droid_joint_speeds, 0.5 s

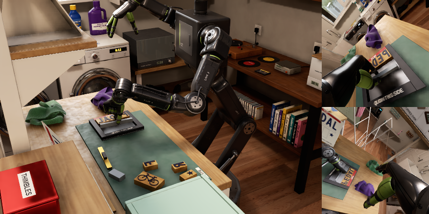R joints 120 9 -78 95 -96 101 -95, 424 52 398, 0 0 -100, 100 0 0, 96, tips 15 -12 123, 21 106 124, 4 106 125, -13 107 122, -28 104 102. L joints 38 30 -22 84 71 -89 -60, 516 195 52, 7 -1 -100, -16 99 -2, 1, tips 15 -34 125, 16 -56 126, 6 -45 63, -10 -42 56, -22 -41 51. Torso joints 457. Base. Camera 790 1551 788, -30 -84 -44, -94 34 -2

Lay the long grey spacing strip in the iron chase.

[0.00, 0.00, 0.00, 0.00, 0.00, 0.00, 0.00, 0.00, 0.000, 0.000, 0.000, 0.000, 0.000, 0.000, 0.000, 0.000, 0.000, 0.000, 0.000, 0.000, 0.000, 0.000, 0.000, 0.00, -0.01, -0.02, -0.04, 0.00, -0.01, 0.01, 1.00, 0.000, 0.000, 0.000, 0.000, 0.000, 0.000, 0.000, 0.000, 0.000, 0.000, 0.000, 0.000, 0.000, 0.000, 0.000, 0.000, 0.000, 0.000, 0.000]
